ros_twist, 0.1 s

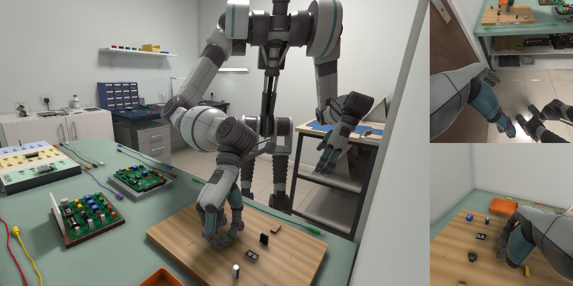R 744 -181 23, 24 25 -94, 74 -67 0, 0, tips 24 45 133, 27 70 135, 9 54 80. L 256 187 50, -40 -26 -88, -91 25 34, 119, tips 21 14 152, 30 -130 154, 6 -130 154. Base. Camera 1132 -182 376, -95 -8 -31, -9 100 2

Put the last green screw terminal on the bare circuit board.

right_twist: {linear: {x: -0.010, y: -0.004, z: 0.088}, angular: {x: 0.00, y: 0.00, z: 0.00}}
right_gripper: {position: 0.000}
right_thumb: {thumb_x: 0.000, thumb_y: 0.000, thumb_z: 0.000}
right_index: {index_x: 0.000, index_y: 0.000, index_z: 0.000}
right_middle: {middle_x: 0.000, middle_y: 0.000, middle_z: 0.000}
left_twist: {linear: {x: 0.000, y: 0.000, z: 0.000}, angular: {x: 0.00, y: 0.00, z: 0.00}}
left_gripper: {position: 0.119}
left_thumb: {thumb_x: 0.000, thumb_y: 0.000, thumb_z: 0.000}
left_index: {index_x: 0.000, index_y: 0.000, index_z: 0.000}
left_middle: {middle_x: 0.000, middle_y: 0.000, middle_z: 0.000}
cmd_vel: {linear: {x: 0.000, y: 0.000}, angular: {z: 0.00}}
